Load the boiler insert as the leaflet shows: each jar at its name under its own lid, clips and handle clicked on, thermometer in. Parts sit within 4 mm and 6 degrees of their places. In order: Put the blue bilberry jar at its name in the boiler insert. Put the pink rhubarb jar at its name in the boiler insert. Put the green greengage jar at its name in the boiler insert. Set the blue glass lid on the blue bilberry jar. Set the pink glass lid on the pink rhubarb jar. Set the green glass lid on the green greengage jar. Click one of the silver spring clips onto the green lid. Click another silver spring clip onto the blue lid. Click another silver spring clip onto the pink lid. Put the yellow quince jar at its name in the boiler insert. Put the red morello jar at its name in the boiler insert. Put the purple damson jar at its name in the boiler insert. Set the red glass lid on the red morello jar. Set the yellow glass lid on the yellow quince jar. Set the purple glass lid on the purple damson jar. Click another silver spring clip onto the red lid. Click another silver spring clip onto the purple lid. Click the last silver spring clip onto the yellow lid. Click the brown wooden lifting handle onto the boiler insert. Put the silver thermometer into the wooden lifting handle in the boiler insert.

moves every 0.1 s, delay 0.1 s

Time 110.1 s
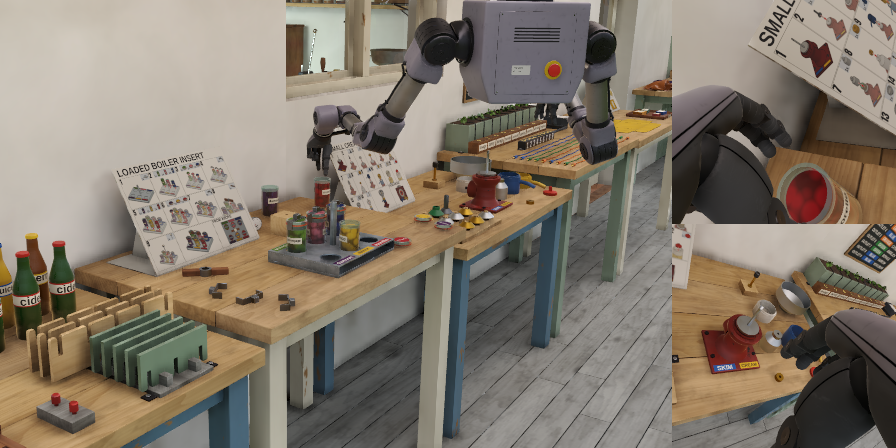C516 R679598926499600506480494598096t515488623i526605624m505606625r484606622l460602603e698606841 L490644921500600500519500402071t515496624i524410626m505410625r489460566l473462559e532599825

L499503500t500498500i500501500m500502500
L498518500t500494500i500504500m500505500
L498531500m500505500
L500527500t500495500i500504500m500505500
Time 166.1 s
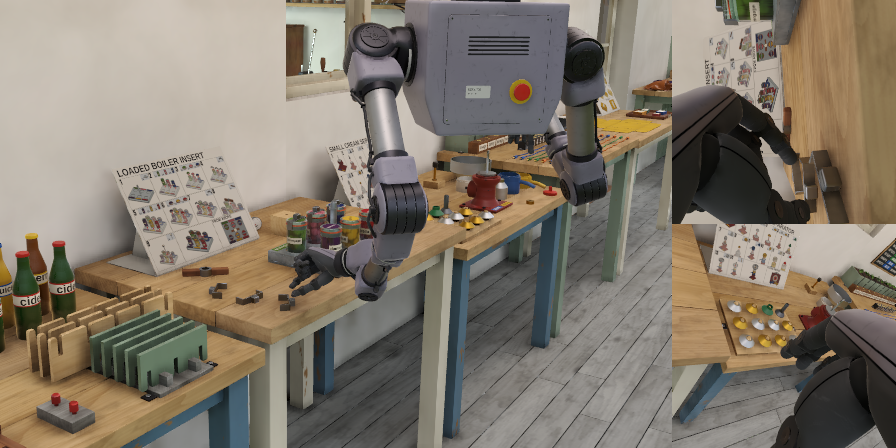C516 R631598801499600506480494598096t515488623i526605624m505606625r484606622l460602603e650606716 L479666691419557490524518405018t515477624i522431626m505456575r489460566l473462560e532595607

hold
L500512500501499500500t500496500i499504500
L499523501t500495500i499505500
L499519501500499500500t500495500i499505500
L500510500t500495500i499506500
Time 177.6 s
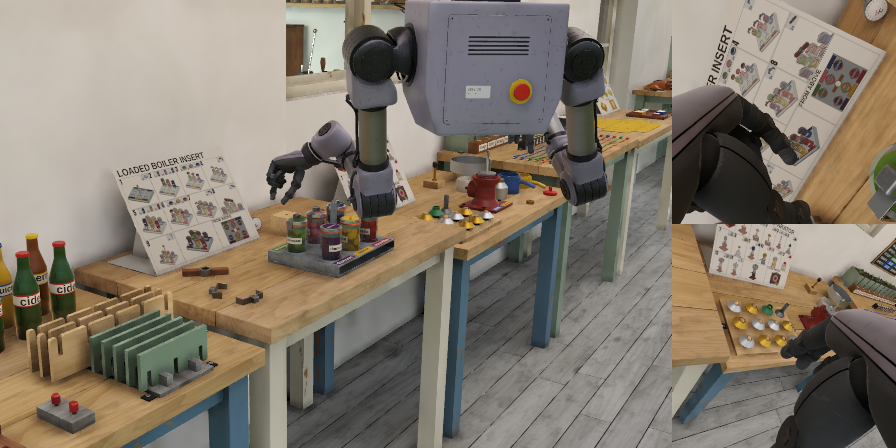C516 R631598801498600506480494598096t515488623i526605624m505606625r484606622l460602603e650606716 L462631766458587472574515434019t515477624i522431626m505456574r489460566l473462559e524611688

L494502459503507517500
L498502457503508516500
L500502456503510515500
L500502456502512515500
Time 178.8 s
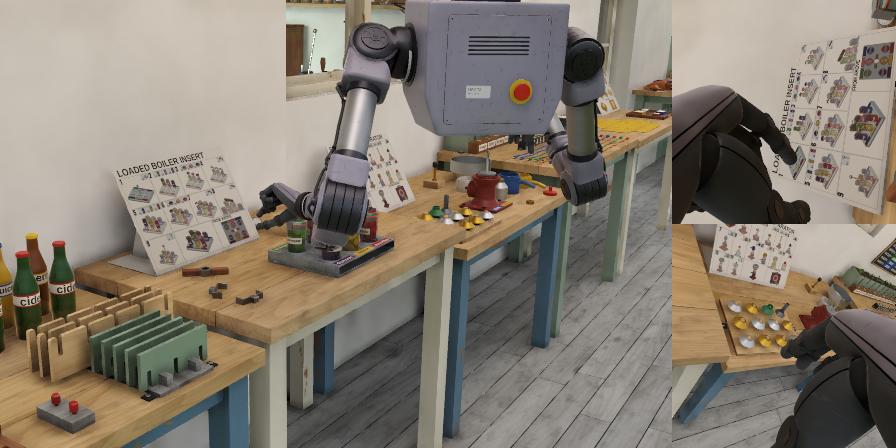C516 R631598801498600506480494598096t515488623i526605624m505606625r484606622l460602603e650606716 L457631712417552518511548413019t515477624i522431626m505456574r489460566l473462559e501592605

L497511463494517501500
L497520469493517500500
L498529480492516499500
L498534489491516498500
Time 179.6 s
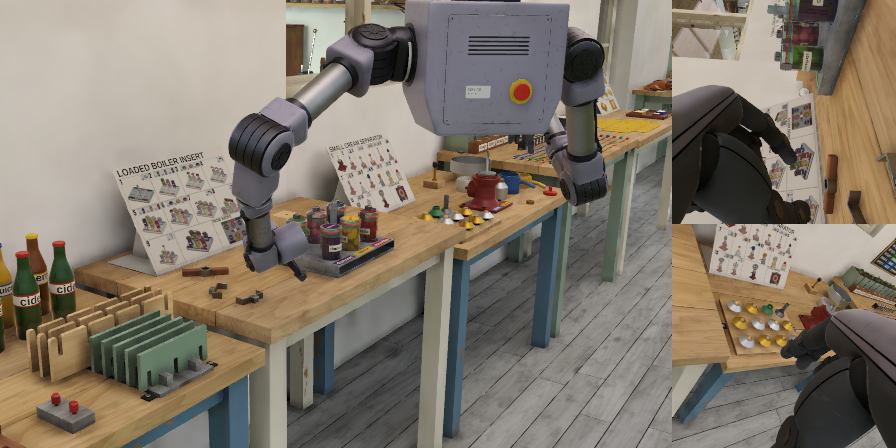C516 R631598801499600506480494598096t515488623i526605624m505606625r484606622l460602603e650606716 L456652694434560545465528411019t515477624i522431626m505456574r489460566l473462559e468566602

L498528500489510497500
L499521500491508498500
L500511500
L500503500498501499500
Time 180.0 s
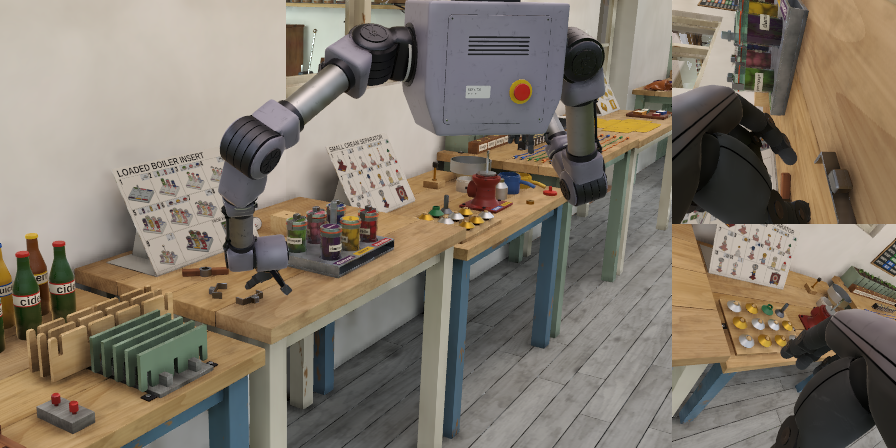C516 R631598801499600506480494598096t515488623i526605624m505606625r484606622l460602603e650606716 L456665694444570545452516414019t515477624i522431626m505456574r489460566l473462559e463568607

hold
hold
L501514500t500498500i500503500
L502526499501499499500t500495500i499506500
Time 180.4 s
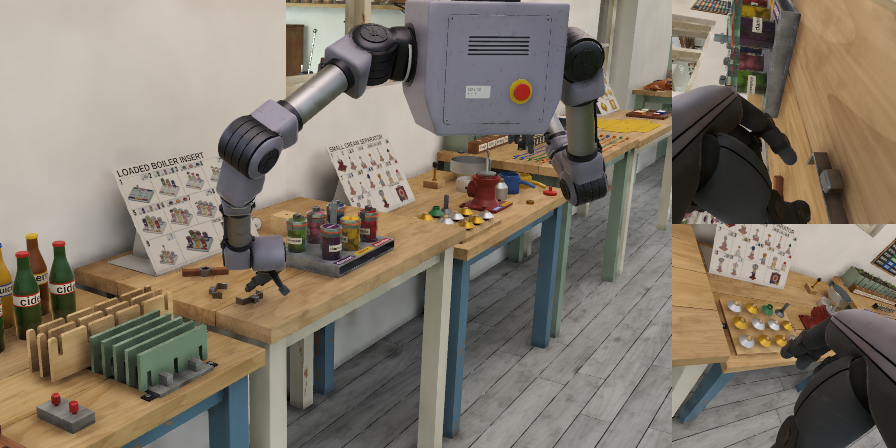C516 R631598801499600506480494598096t515488623i526605624m505606625r484606622l460602603e650606716 L455665694445571544451515414019t515477624i522431626m505456574r489460566l473462559e463568608

L502521500t500495500
L500510500500500500500t500495500i499506500
Lt500496500i499506500
Lt500496500i499506500
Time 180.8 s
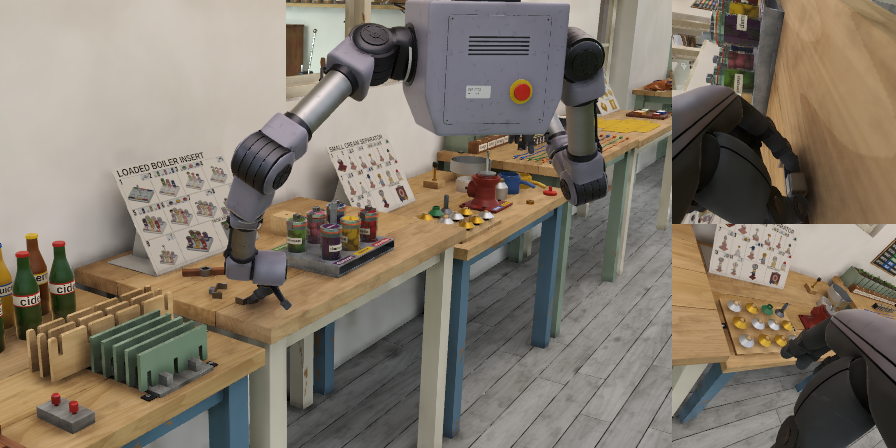C516 R631598801499600506480494598096t515488623i526605624m505606625r484606622l460602603e650606716 L456674694445571544451516414010t515472624i522437626m505456574r489460566l473462559e468575608

Lt500496500i499507499
Lt501498499i500504498
Lt501493498i499507497m500500498r500500499l500500499
Lt501488497i499510496m500500497r500500497l500500497
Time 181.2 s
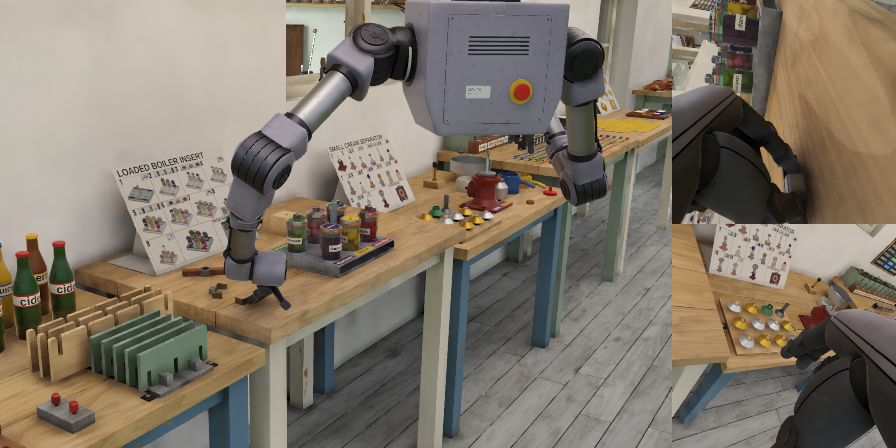C516 R631598801499600506480494598096t515488623i526605624m505606625r484606622l460602603e650606716 L456674694445571544451516414007t515471625i521441626m505456574r489460566l473462559e468575608

L500501500t501488496i499511496m500500497
Lt502488497m500500497r500500497
Li499512496m500500497r500500497l500500498
L500499500m500500497l500500498
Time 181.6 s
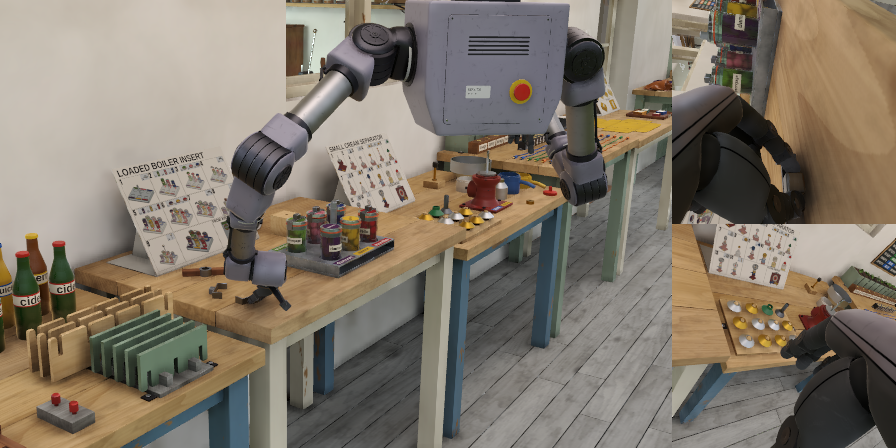C516 R631598801499600506480494598096t515488623i526605624m505606625r484606622l460602603e650606716 L456674694445571544451516414005t514469624i521442625m505456571r489459563l473462557e468575608

L500494500m500500497r500500497l500500498
L500489500501499500500m500500497l500499498
L500485500506495500500m500500497r500499497l500499498
L501481502511491500500
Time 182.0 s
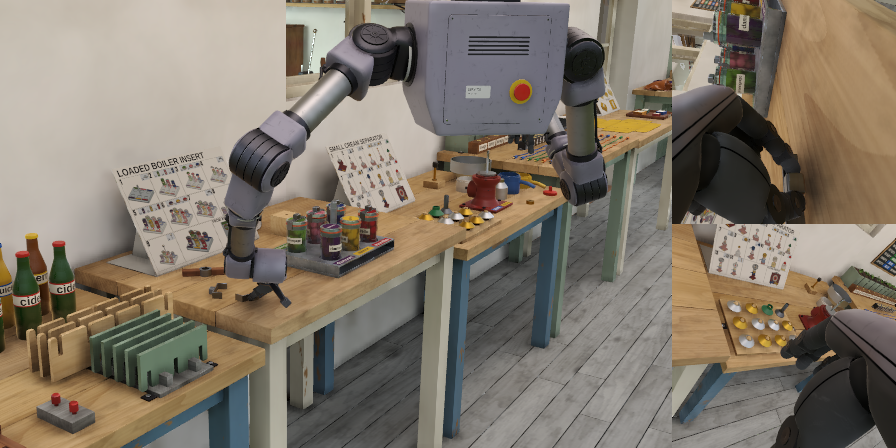C516 R631598801498600506480494598096t515488623i526605624m505606625r484606622l460602603e650606716 L456670694444570545453517414005t514469624i521442626m505456566r488459559l473462554e468573607

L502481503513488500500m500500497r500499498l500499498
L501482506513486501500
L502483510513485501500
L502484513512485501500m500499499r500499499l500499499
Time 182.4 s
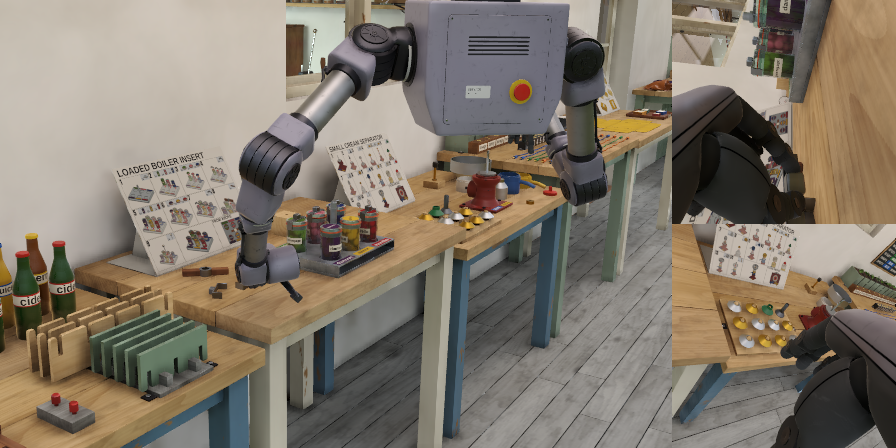C516 R631598801498600506480494598096t515488623i526605624m505606625r484606622l460602603e650606716 L456663695437563546467532411005t514469624i521442626m505456563r488458557l472461552e474575604

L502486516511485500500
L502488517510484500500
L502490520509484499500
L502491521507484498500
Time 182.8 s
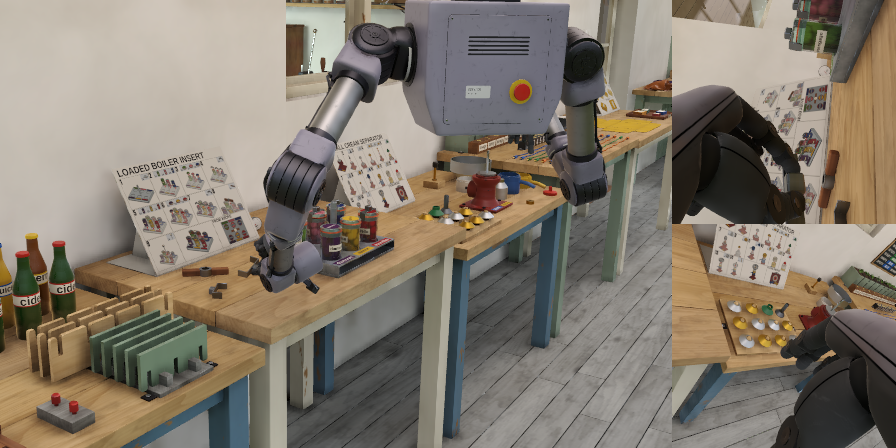C516 R631598801499600506480494598096t515488623i526605624m505606625r484606622l460602603e650606716 L456657701427556540488546412005t514469624i521442626m505455562r488457556l472460551e486584603

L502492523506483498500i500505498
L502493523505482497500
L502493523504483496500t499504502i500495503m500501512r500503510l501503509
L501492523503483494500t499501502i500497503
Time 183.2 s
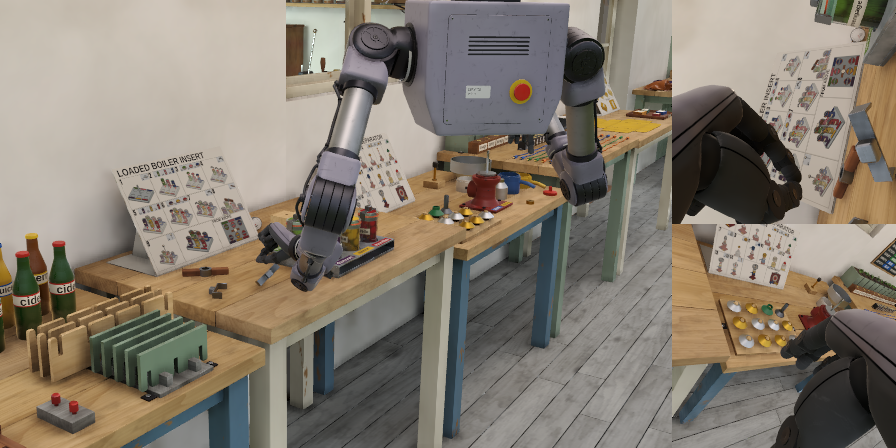C516 R631598801499600506480493598096t515488623i526605624m505606625r484606622l460602603e650606716 L457653711421555525512554417000t515461622i521451623m505455562r488457556l472460551e501596610

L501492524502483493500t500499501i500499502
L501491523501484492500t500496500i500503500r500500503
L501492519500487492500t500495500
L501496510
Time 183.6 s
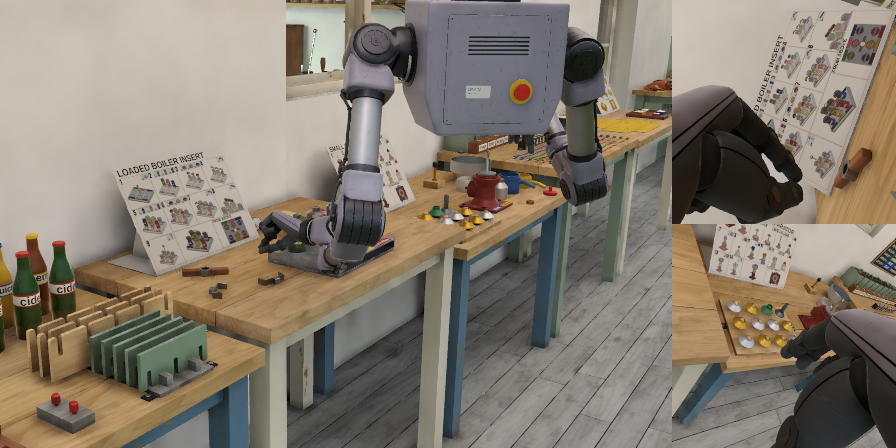C516 R631598801499600506480493598096t515488623i526605624m505606625r484606622l460602603e650606716 L457650720423563507538554425000t515461624i521448626m505456574r489460566l473463560e515606622

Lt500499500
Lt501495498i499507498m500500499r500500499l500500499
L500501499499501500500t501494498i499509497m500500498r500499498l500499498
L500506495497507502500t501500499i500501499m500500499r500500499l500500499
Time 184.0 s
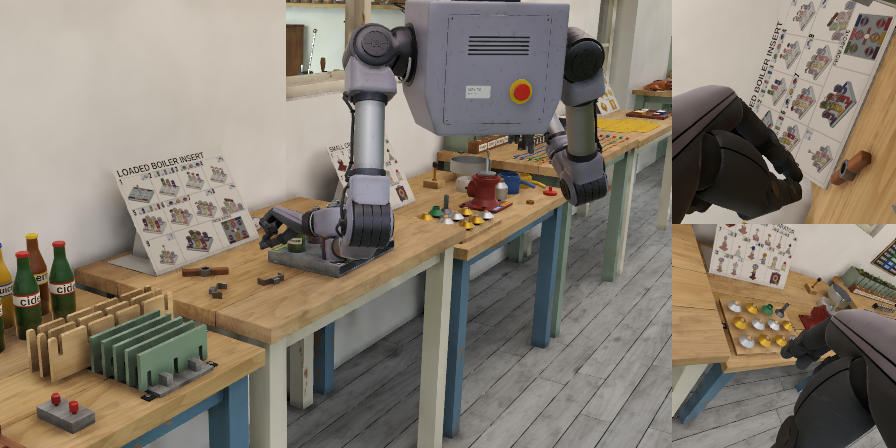C516 R631598801499600506480494598096t515488623i526605624m505606625r484606622l460602603e650606716 L458649722425566502544552427000t515460624i521449626m505456574r489460566l473463560e518608626

L500511489495512503500t500510500i501488501
L499513486493514504500t501516500i502480500m500500501r500500501l500500501
L499513488493514504500r500500501l500500501
L499513488493514504500t500509500m500500501
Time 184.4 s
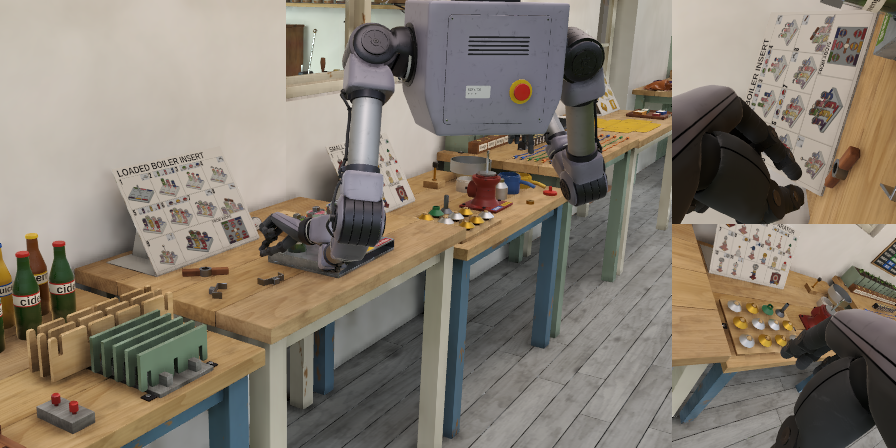C516 R631598801499600506480494598096t515488623i526605624m505606625r484606622l460602603e650606716 L458653719423564509531548418004t515468624i521441626m505456573r489460565l473463559e512605620

L499512487494514504500
L499513488494514503500
L499513488493514503500
L499510490494512503500
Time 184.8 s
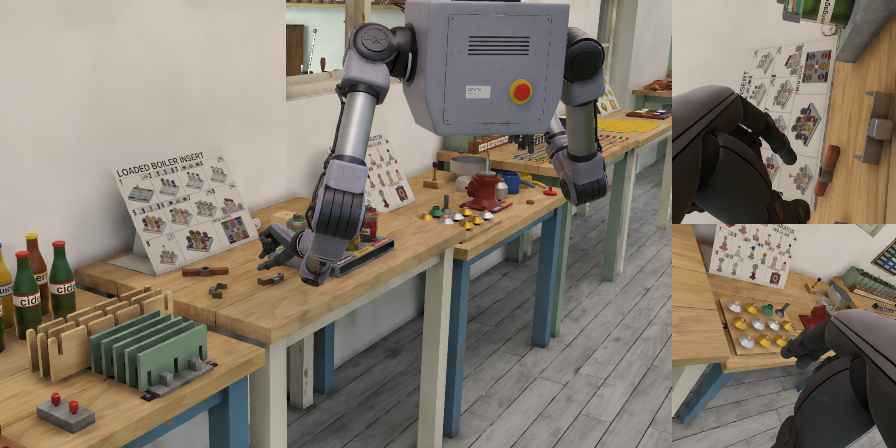C516 R631598801498600506480494598096t515488623i526605624m505606625r484606622l460602603e650606716 L457658714422560519509541409018t515477624i522431625m505456574r489460566l473463559e502599613

L499507493496508502500
L500504497498504501500
L500501499
hold
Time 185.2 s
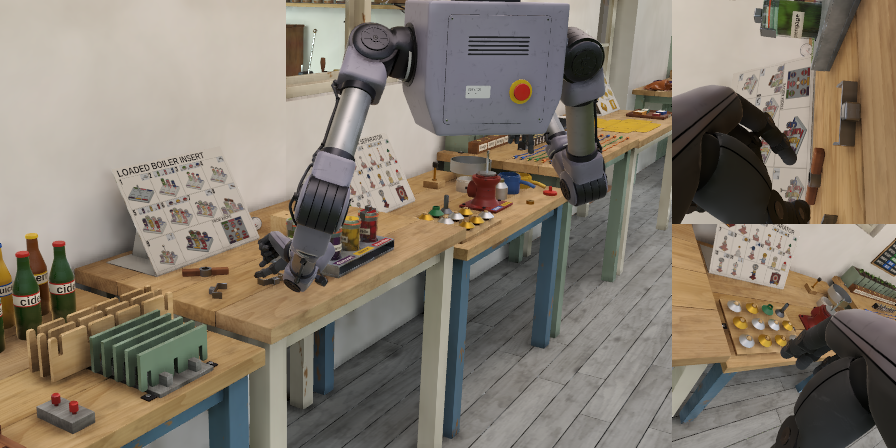C516 R631598801498600506480494598096t515488623i526605624m505606625r484606622l460602603e650606716 L457661711423559525496535406018t515477624i522431625m505456574r489460566l473463559e496595610

hold
B500500498
B498502488
B495505471
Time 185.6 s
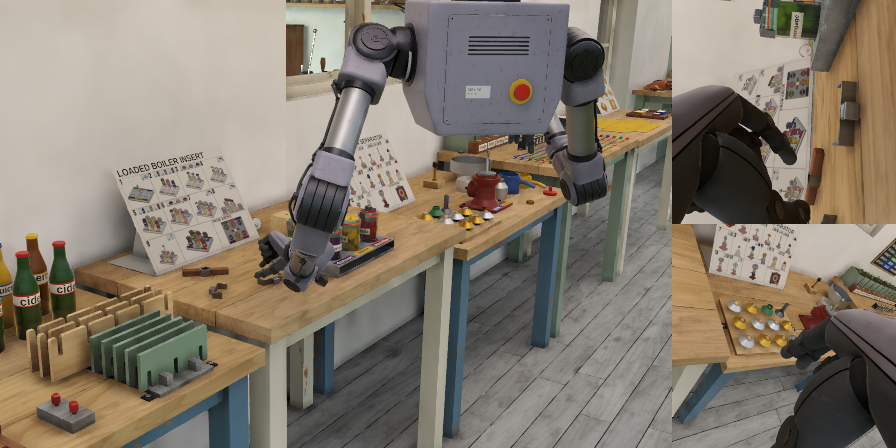C516 R631598801499600506480494598096t515488623i526605624m505606625r484606622l460602603e650606716 L457661711423559525496535406018t515477624i522431625m505456574r489460566l473463559e496595610

B491507455
B489509444
B489510440
B490510442
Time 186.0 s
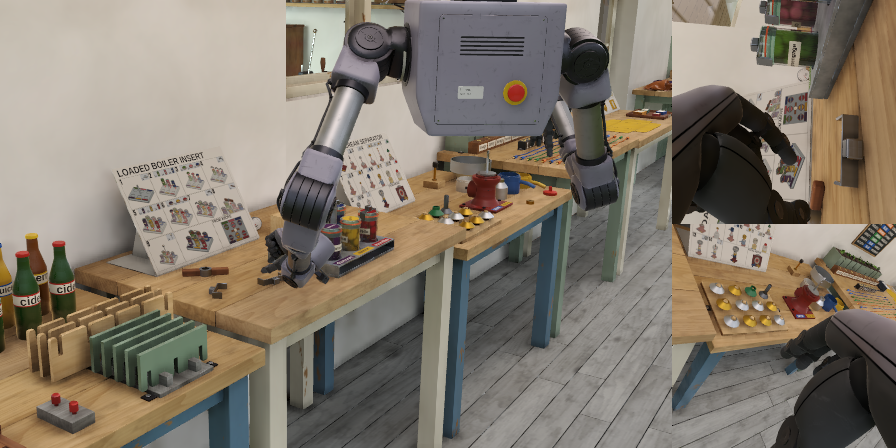C516 R648598786499600506495494600096t515488623i526605624m505606625r484606622l460602603e655606697 L463662723428559536482535408018t515477624i522431625m505456574r489460566l473463559e485595619

B492508455
B495504472
hold
hold
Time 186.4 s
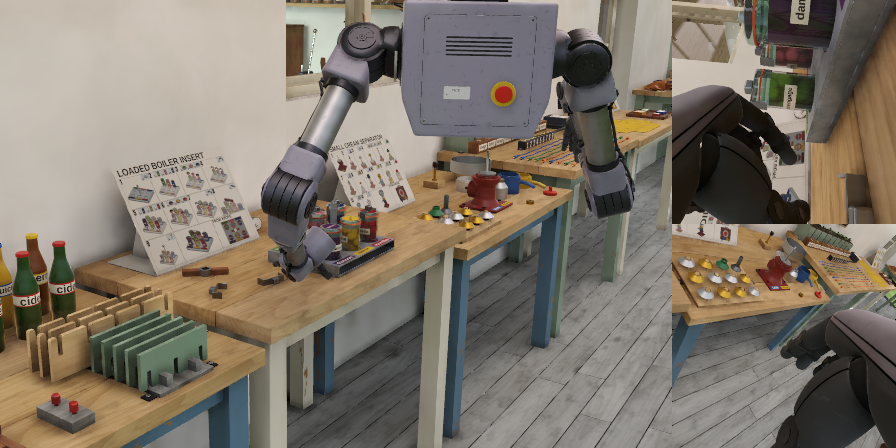C516 R660599773500600507507493600096t515488623i526605624m505606625r484606622l460602603e656606686 L468661733432559544472535411018t515477624i522431625m505456574r489460566l473463559e479595625

hold
L500500500
hold
hold
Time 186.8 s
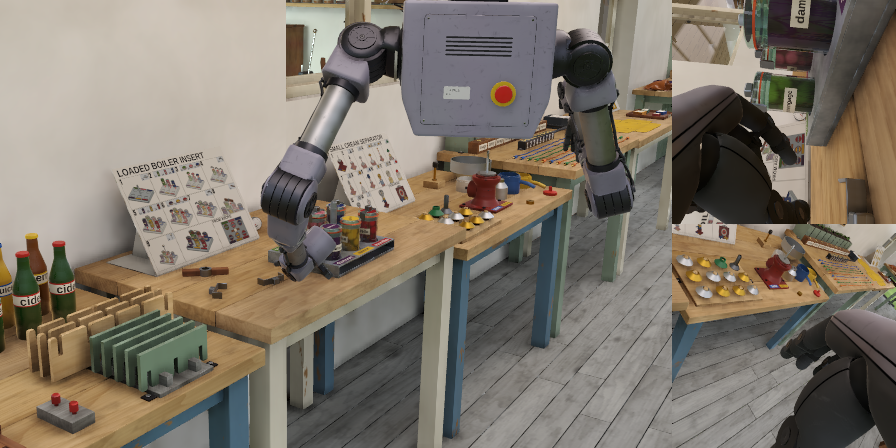C516 R660598774500600506506494600096t515488623i526605624m505606625r484606622l460602603e656606687 L468661733432559544472535411018t515477624i522431625m505456574r489460566l473463559e480595625

L498503496498505502500
L497506491496510504500
L495506489495512505500
L496507490495513505500
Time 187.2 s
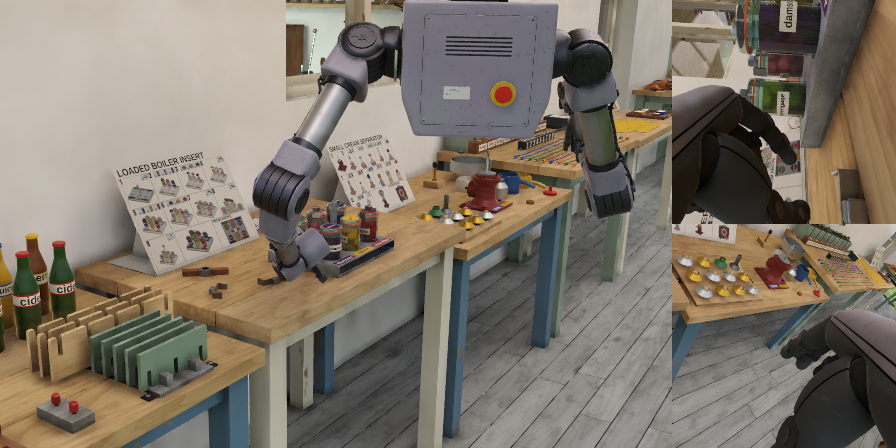C516 R660598774500600506506494600096t515488623i526605624m505606625r484606622l460602603e656606687 L468663730434558548462530412018t515477624i522431625m505456574r489460566l473463559e476592625

L496507491495513504500
L496506491495512504500
L496505492496510504500
L498504494497507503500
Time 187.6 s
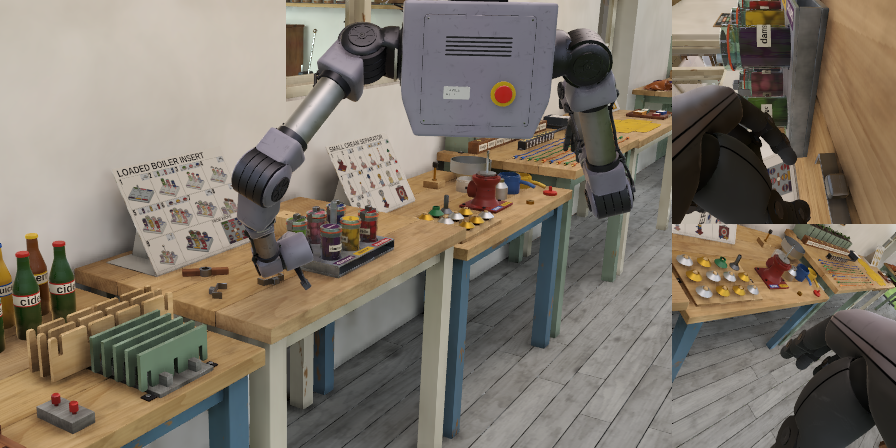C516 R660598774500600506506494600096t515488623i526605624m505606625r484606622l460602603e656606687 L466666727440557556445521419018t515477624i522431625m505456574r489460566l473463559e466586625

L499502497498504501500
hold
L500500500500500500500
L500500500
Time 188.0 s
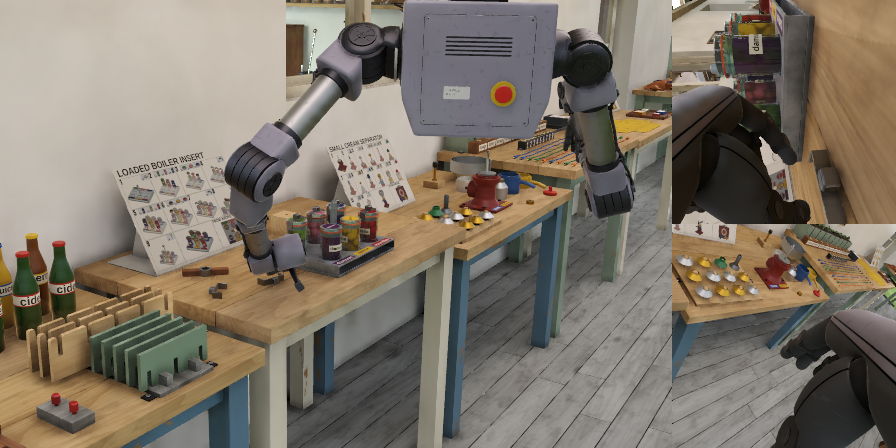C516 R660598774500600506506494600096t515488623i526605624m505606625r484606622l460602603e656606687 L466667725442558558440518422018t515477624i522431625m505456574r489460566l473463559e463584626

L500502500t500498500
L500512501500501500500t500495500i500504500
L500521502
L500517502t500496500i500504500
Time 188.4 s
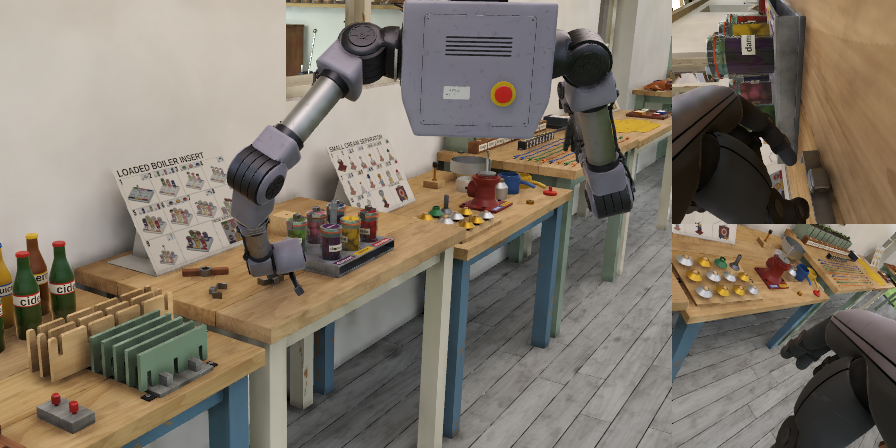C516 R660598774500600506507494600096t515488623i526605624m505606625r484606622l460602603e656606687 L466670726442557558440518422014t515474624i522433625m505456574r489460566l473463559e464585627

L500509500t500496500i500504500
Lt500496500i500504500
Lt500496500i500504500
Lt500496500i500504500
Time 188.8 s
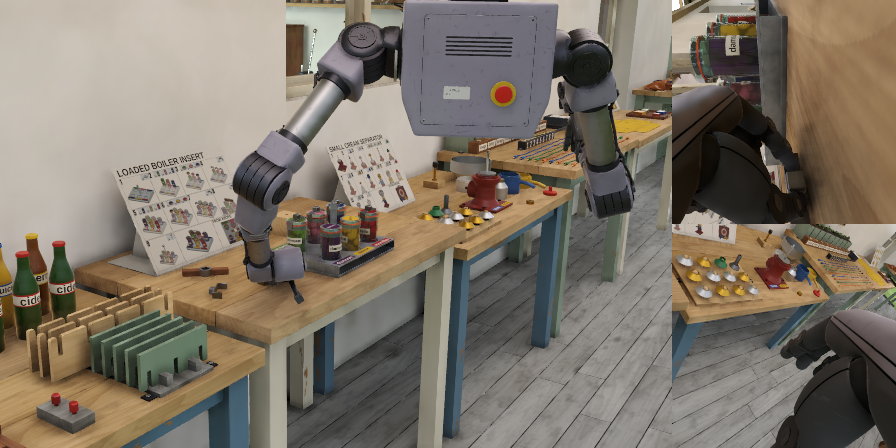C516 R660598774500600506506494600096t515488623i526605624m505606625r484606622l460602603e656606687 L466674726442557558440518422007t515469624i522438625m505456574r489460566l473463559e466588629

L500500500t500501500i500501500
Lt501496499i500504499m500500499
Lt501492497i499508497m500500497r500500497l500500498
Lt501488496i499510496
